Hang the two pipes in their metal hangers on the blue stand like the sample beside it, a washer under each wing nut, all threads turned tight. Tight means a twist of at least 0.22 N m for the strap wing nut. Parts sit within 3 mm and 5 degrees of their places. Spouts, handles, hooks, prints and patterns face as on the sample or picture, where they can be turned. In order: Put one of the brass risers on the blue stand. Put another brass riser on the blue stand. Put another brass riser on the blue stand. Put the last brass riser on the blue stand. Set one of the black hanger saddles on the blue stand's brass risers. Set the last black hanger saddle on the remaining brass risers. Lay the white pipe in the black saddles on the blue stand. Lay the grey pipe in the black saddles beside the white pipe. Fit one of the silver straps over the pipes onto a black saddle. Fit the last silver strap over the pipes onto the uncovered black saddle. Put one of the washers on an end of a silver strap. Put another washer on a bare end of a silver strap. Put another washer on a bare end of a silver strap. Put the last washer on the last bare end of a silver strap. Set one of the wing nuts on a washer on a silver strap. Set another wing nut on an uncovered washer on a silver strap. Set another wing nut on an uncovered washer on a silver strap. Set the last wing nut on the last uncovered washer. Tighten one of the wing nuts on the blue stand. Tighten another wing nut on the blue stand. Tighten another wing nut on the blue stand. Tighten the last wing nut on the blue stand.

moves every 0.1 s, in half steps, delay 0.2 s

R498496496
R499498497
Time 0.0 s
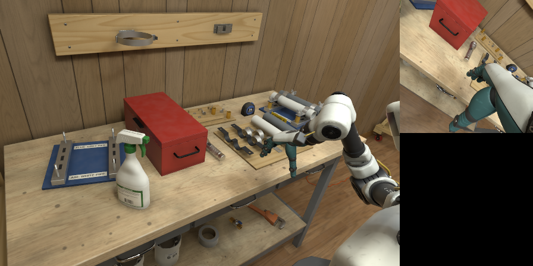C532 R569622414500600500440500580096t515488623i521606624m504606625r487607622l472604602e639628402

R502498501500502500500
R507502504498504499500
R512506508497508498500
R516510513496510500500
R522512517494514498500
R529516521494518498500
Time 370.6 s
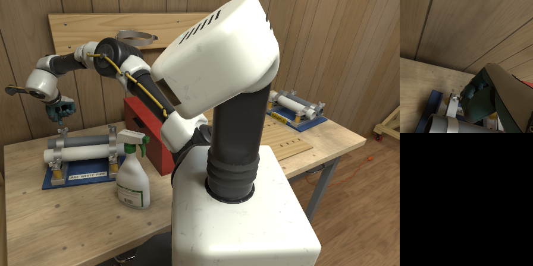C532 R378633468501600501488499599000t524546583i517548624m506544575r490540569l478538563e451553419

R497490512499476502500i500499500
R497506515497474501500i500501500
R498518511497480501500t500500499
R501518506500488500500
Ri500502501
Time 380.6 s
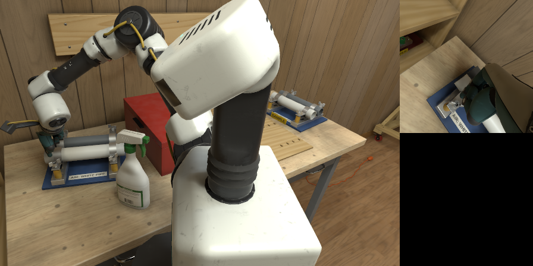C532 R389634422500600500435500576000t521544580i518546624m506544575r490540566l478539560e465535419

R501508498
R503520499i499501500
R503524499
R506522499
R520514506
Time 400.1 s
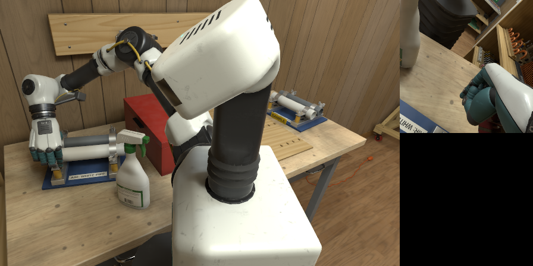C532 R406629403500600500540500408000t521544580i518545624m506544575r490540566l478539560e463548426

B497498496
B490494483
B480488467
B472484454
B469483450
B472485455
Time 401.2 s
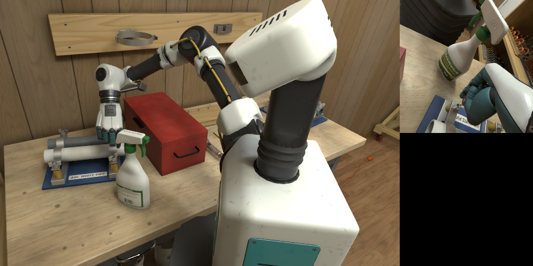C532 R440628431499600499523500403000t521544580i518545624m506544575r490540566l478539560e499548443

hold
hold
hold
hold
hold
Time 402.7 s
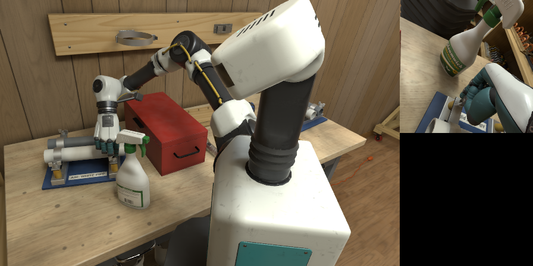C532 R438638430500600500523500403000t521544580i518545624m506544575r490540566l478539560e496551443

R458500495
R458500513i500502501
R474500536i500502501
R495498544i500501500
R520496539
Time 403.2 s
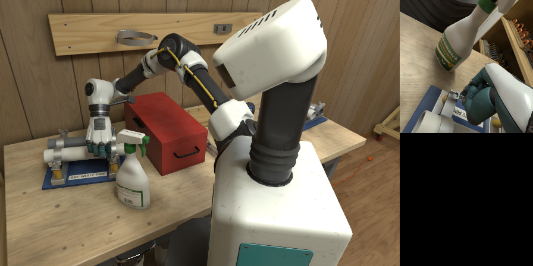C532 R431640431500600500523500403000t521544580i517549625m506544575r490540566l478539560e488552439

R539496525i500498499
R548496500i500495499
R546496477i501495499
R529496459i500501501
R507498452i500501500
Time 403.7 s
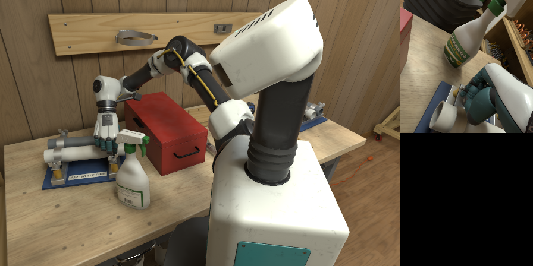C532 R436640437499600500523500403000t521544580i517547624m506544575r490540566l478539560e492554443

R480498456
R465498470i499502501
R454498497
R454500520i499505502
R472502539i499505501
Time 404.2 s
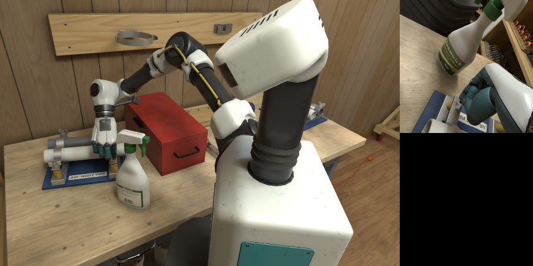C532 R436640429500600500523500403000t521544580i518543623m506544575r490540566l478539560e492552441

R496500547
R524498537i499503501
R544496521
R548496495i500501500
R542496475
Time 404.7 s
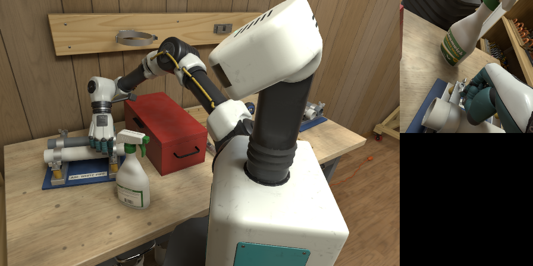C532 R433641437500600499523500403000t521544580i517550625m506544575r490540566l478539560e488555440

R523496457i499500500
R501498451i499502501
R477498459i500501501
R461498475i499504501
R454496501i499505502
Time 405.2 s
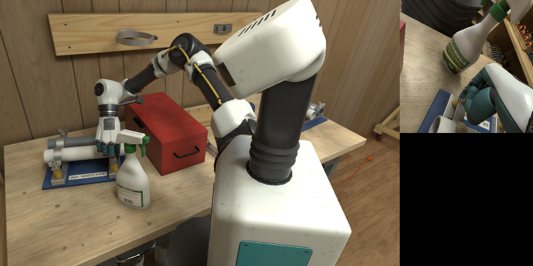C532 R438641431500600500523500403000t521544580i518545624m506544575r490540566l478539560e495553443

R460498524
R481498540i499504501
R504498545i500501500
R528496535i500498499
R544498516i501494498
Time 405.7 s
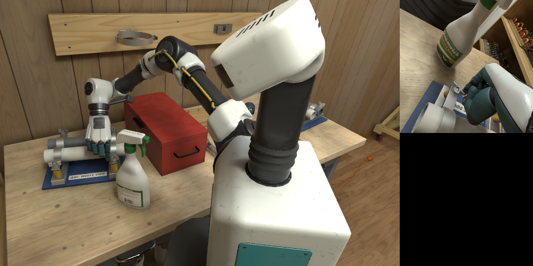C532 R431641434500600499523499403000t521544580i516556627m506544575r490540566l478539560e486554439

R550498489i501494498
R546496470i501495499
R523498453i500498500
R498498451i500498499
R472498463i500499499
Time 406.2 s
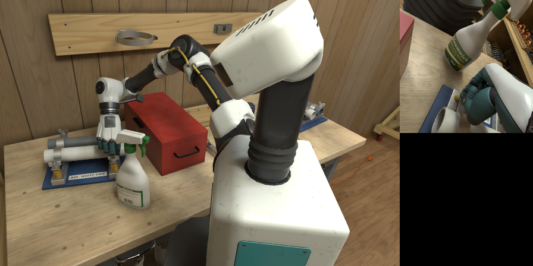C532 R439641435499600500523500403000t521544580i518546624m506544575r490540566l478539560e495554444

R458498480i500501500
R452498507
R458502528i500501501
R480504542i500499500
R506500547
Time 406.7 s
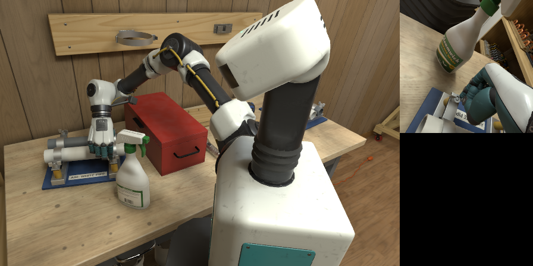C532 R433640430500600500523500403000t521544580i518546624m506544575r490540566l478539560e489552440

R533496533i501494498
R549494513i501494497
R546494484
R534494465i500501500
R510494454
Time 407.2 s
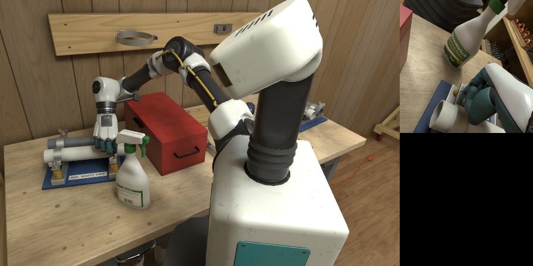C532 R436641437500600500523500403000t521544580i519540621m506544575r490540566l478539560e491555442

R489494455
R476496468i499505502
R472498484i499505502
R474498500
R478498508i499504502
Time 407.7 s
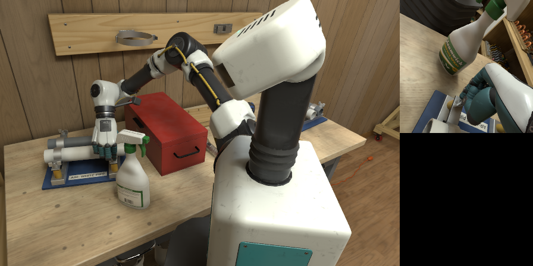C532 R436641429500600500523500403000t521544580i518545623m506544575r490540566l478539560e493552442

R481496514i499504501
R487496516
R492496516i500498500
R497496515i501495499
Ri501493498
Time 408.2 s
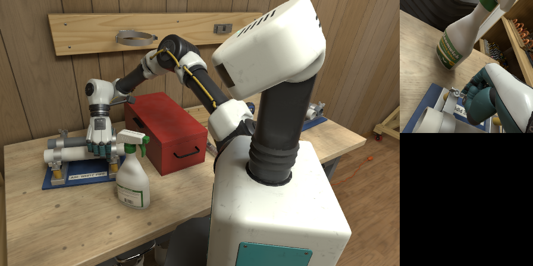C532 R431641431500600500523500403000t521544580i516555626m506544575r490540566l478539560e488553439

hold
hold
Ri501493498
R503496499i501493498
hold
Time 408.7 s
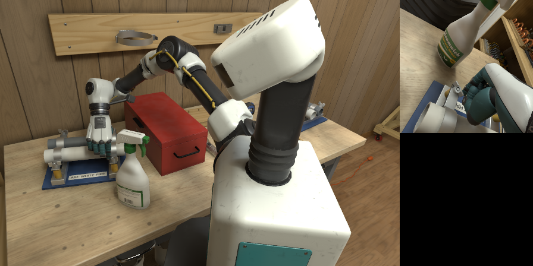C532 R431641433500600500523500403000t521544580i516552626m506544575r490540566l478539560e487554439

Ri502491496
Ri501491497
Ri501492497
Ri501492497
Ri501496498
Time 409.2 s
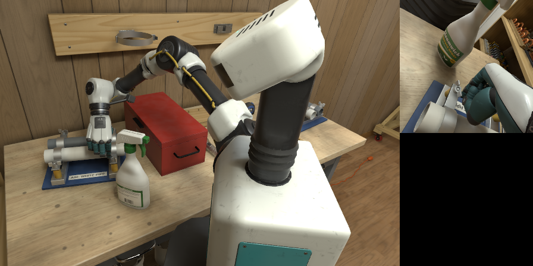C532 R431641433500600500523500403000t521544580i517546624m506544575r490540566l478539560e487554439

Ri501496498
Ri501496498
R504496505
R510496518
R518496524i500497499
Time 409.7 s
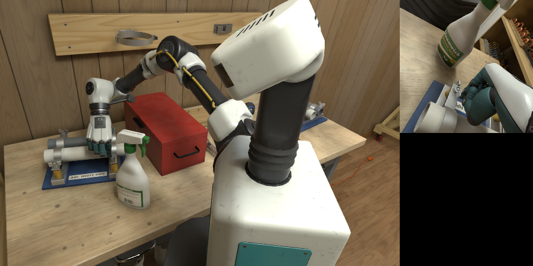C532 R431641433500600500523500403000t521543581i518543623m506544575r490540566l478539560e487554439

R527498513i500498499
R532498494i500500499
R531498485
R526496479i499502501
R520496477i499503501
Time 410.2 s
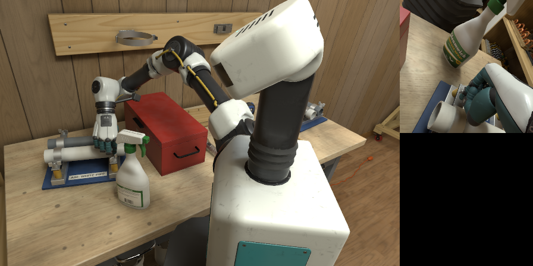C532 R435641436500600500523500403000t521543581i518542622m506544575r490540566l478539560e491554442

R516496475
R513496475i499505502
R511496476i498507502
Ri498509503
Ri497511504
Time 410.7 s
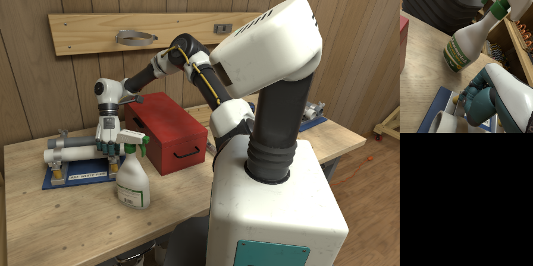C532 R438641433499600500523500403000t521542581i519538621m506544575r490540566l478539560e495553444

Ri497512504
Ri497513504
Ri497514505
Ri497515505
Ri497516505
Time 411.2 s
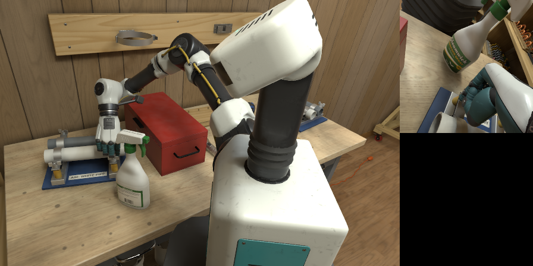C532 R438641433499600500523500403000t521542581i519539621m506544575r490540566l478539560e496553444

Ri496518506
Ri496519506
Ri496520506
R505498496i496522506
R503496509i495523507
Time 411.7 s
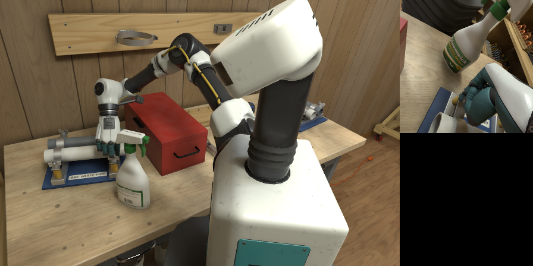C532 R438641433499600500523500403000t521542581i519539621m506544575r490540566l478539560e496553444

R501490513i495523506
R502480508i496522505
R500456500502500501500i496519503
R497430493504500505500
R490404489510498514500i497515502
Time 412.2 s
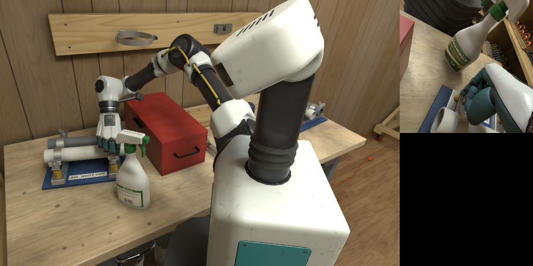C532 R438639436500600500523500403000t521544580i516553626m506544575r490540566l478539560e495553444

R483388489516498522500i501495499
R477384495521498530500i502489498
R474392500522500533500i502487498
R477416506518500531500
R481440507513500528500i501494498
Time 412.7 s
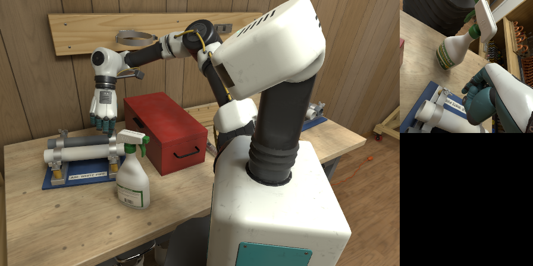C532 R433615435483598512523515404000t521544580i516556627m506544575r490540566l478539560e505543443

R486470507509502520500
R490490505506502516500i500499500
R494500501
hold
hold
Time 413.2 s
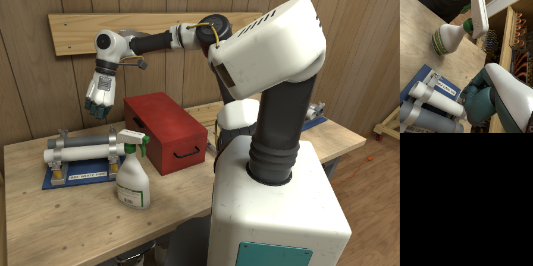C532 R429606438466592521518528406000t521544580i517547624m506544575r490540566l478539560e512540443

hold
Rt500500501i500502500
Rt499499515i499515503m500501508r500499503l500500501
Rt497484537i500534505m498512532r500499521l501498512
Rt495456541i502543502m498541547r498523548l499508536
Rt495450526i504537497m498554538r496558550l494538546
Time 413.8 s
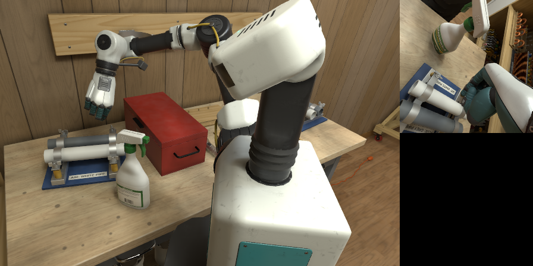C532 R428606438465591521518529406000t521544590i517557627m506544580r490539569l478538561e513540444

Rt497461506i504525495m500546517r497560530l493565528
Rm500526502r500538506l496552506
Rt500493498m500511499r501518498l500524495
Rl501509495
Rr500506499
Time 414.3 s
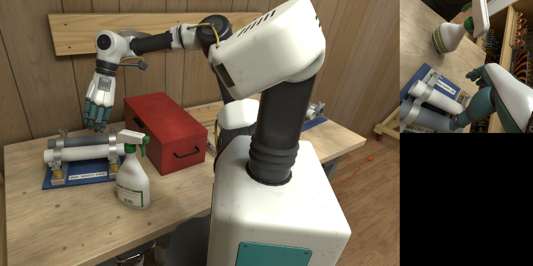C532 R428606438465591521518529406096t515490624i521601626m504604626r487599623l472597606e513540444

hold
Rr500501500
hold
hold
hold
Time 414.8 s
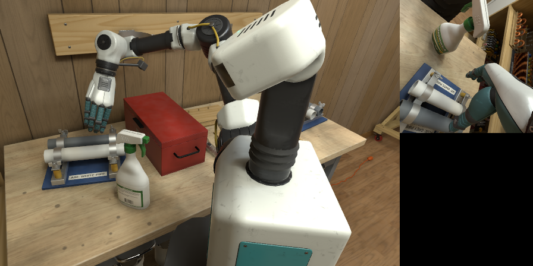C532 R428606438465591521518529406096t515488623i521602625m504606625r487607622l473602604e513540444

hold
hold
hold
hold
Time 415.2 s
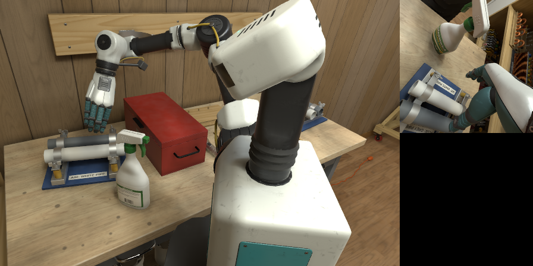C532 R428606438465591521518529406096t515488623i521602625m504606625r487607622l473602604e513540444

hold
hold
hold
hold
hold
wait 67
done
